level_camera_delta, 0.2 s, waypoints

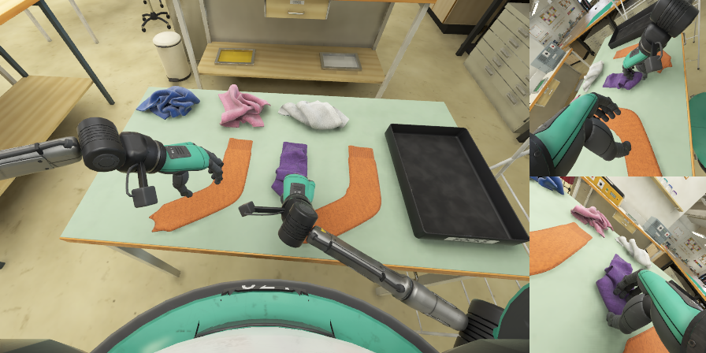R 68 551 289, 3 98 22, 16 -22 96, 35, tips 15 22 124, 21 72 125, 4 72 125, -13 71 122, -28 74 109. L -143 440 259, 0 100 0, -82 0 -57, 54, tips 15 -12 124, 21 -81 126, 4 -81 125, -12 -81 121, -28 -83 109. Base. Head 0 54. Camera 1371, 0 84 54, 100 0 0

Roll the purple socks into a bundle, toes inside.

R500500503500500500494t500502500i500495500m500496501r500494500l500495500 L500500500500500500499t500500500i500500500m500500500r500500500l500500500 B500500500
